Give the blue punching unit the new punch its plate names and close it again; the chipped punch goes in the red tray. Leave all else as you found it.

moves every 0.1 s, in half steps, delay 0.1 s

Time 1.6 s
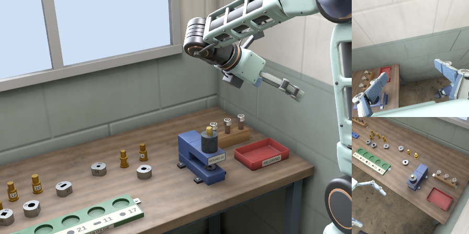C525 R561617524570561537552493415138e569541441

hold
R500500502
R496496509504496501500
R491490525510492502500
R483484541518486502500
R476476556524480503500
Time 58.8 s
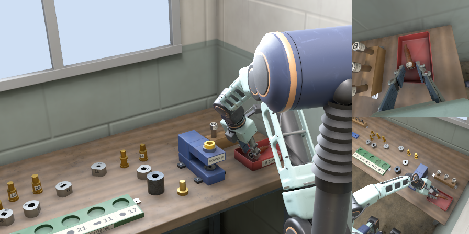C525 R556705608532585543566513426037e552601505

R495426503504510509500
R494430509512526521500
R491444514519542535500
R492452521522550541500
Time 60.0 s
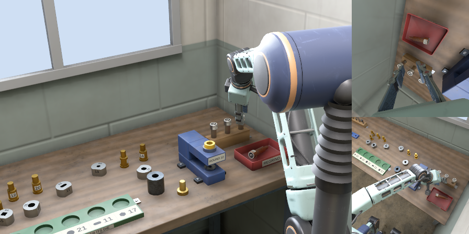C525 R549678624504585552445545430040e557598502

R478504544506550548500
R475512550504550548500
R475516550504548548500
R478518546502546547500
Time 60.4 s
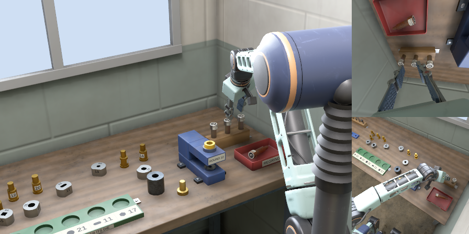C525 R544680633495584554414524455040e557605510

R482516539502540541500
R486510530500530531500
R488506520500520520500
R496504509500510510500
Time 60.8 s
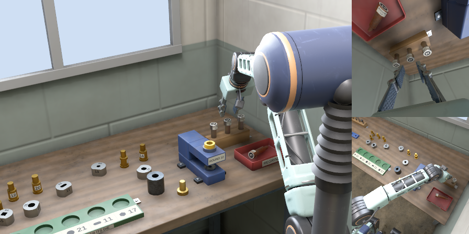C525 R541682640488582556403501477040e557610515

hold
hold
hold
R496516497502498500500
R495530495
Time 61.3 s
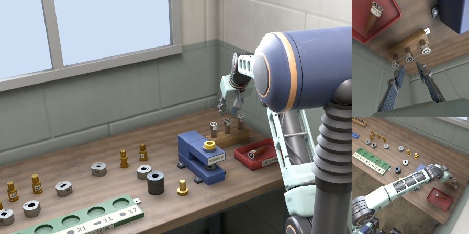C525 R540683640487582556402500478040e557610515

R497536495
R498532498
R500520500
hold
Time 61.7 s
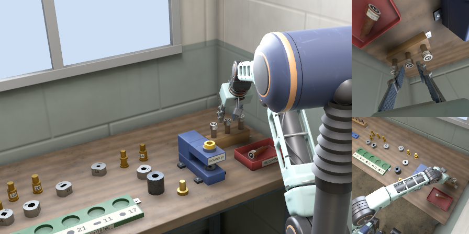C525 R540690640487581557403500478040e557611516

hold
R500500500500500500469
R500500500
hold
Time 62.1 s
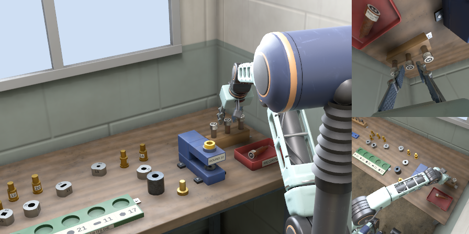C525 R540690640487581557403500478036e557611516

hold
hold
hold
hold
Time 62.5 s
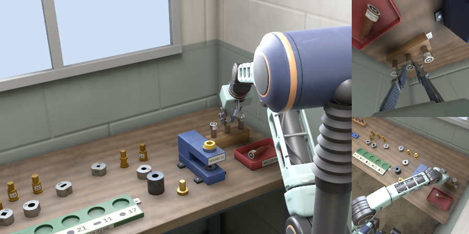C525 R540690640487581557403500478027e557611516

hold
R500482500
R500462500
R500440500
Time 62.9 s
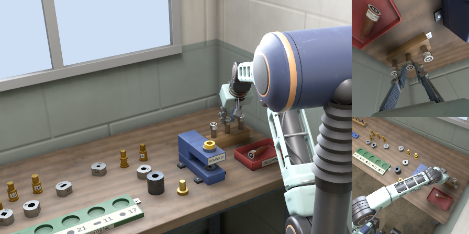C525 R540687640487581556403500478027e557610515

R500430498
R500416498
R499406496
R494404478
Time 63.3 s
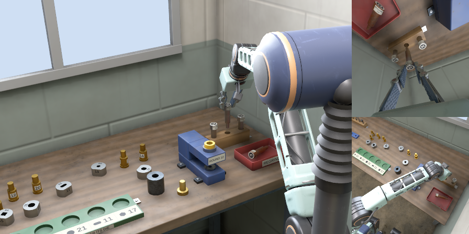C525 R540670639487582556403500477027e557607513

R487412456500498500500
R476438428
R468468407
R464486398
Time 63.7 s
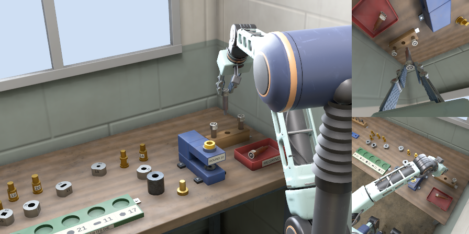C525 R535656625486581557403500477027e557595498

R467492397
R467494397498498500500
R467494397
R465494396
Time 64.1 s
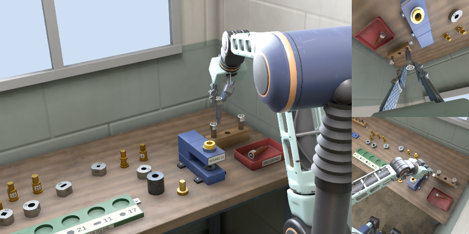C525 R528655602486581557403500476027e557585478

R466496401
R473500417
R478504438
R487514465
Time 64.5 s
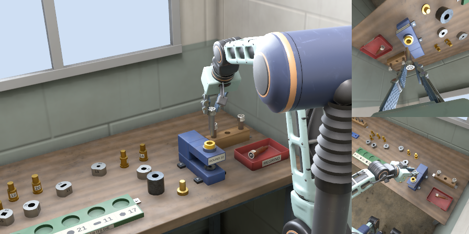C525 R522655584486581557403501476027e560580464

R495520487
R498514498500498500500
hold
hold
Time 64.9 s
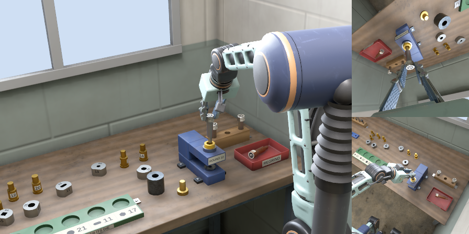C525 R521659582486582556403500475027e560580463

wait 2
R498500500
R498502502
R498506502
R498508500
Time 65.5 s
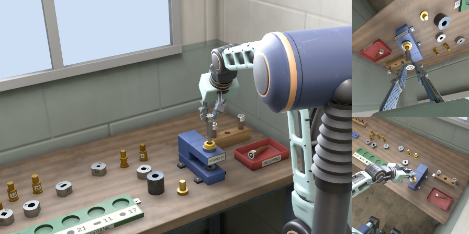C525 R521659583486582556403500475027e560580464

R500510498
R500510500
R502510500
R500510498
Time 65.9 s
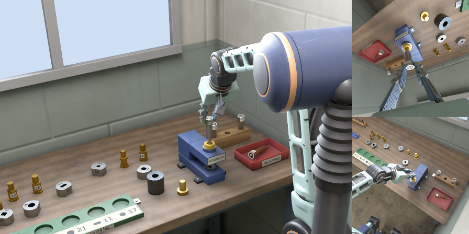C525 R520662583486582556403500475027e560580464

R500510498
R500510500
R500510500
R500510500
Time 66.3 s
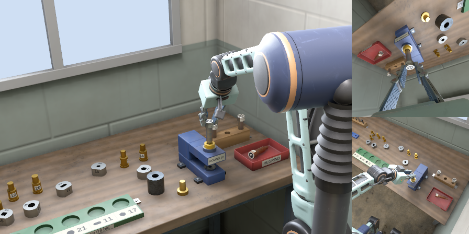C525 R520664583486582556403500475027e559581465

R500508500
R500508500
R500510498
R500512498
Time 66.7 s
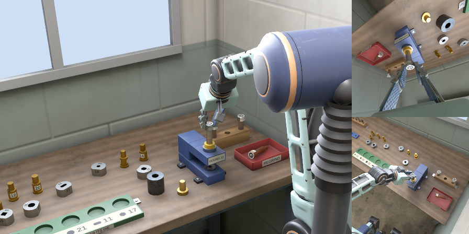C525 R520666583486582556403500475027e559581466

R500510498
R500508500
R500510500
R500510500
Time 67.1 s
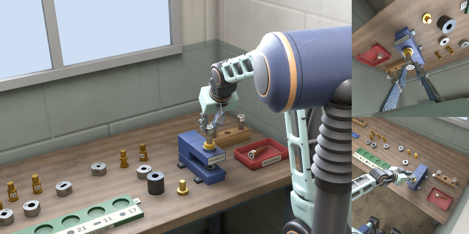C525 R520669583486582556403500475027e558581466

R500510498
R500510498
R500510500
R500508500
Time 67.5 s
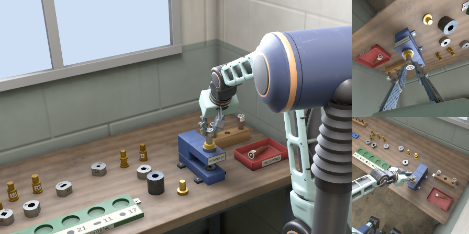C525 R520672582486582556403500475027e558581467

R500510500
R500510500
R500510500
R500508498
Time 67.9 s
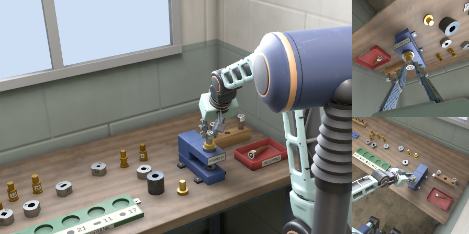C525 R520674583486582556403501475027e558581468

R500510498
R500510500
R500510500
R500510500
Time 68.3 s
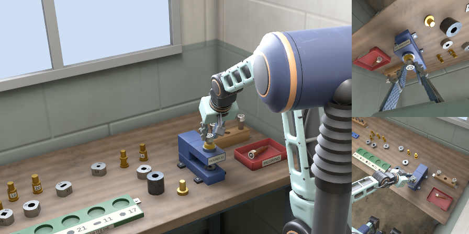C525 R520677583486582556403501475027e557582469

R500510500
R500510500
R500510498
R500510498
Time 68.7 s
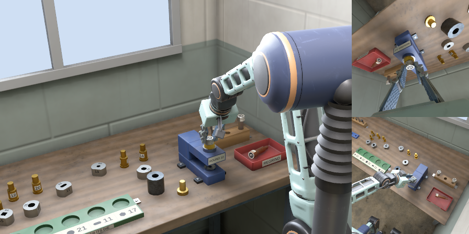C525 R521678583486581556403500475027e557582470

R500500500500500500500
hold
hold
hold
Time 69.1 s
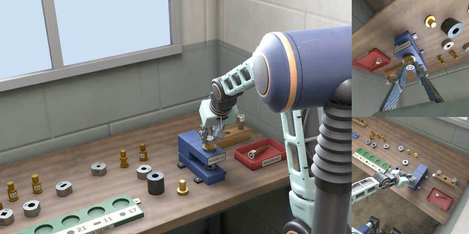C525 R521678583486581557403500475027e557582470

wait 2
R500500500500500500515
hold
R500500500498500500500
hold
